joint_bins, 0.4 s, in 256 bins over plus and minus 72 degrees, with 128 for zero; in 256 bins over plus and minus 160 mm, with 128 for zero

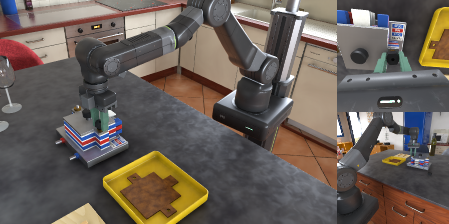R joints 10 57 39 0 83 168, 727 -188 115, 0 0 -100, -4 100 0, 28. Torso joints 529. Base. Camera 1164 431 628, -66 -54 -53, -65 76 4

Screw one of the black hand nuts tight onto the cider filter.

128 128 128 128 128 128 106 128 128 128 128
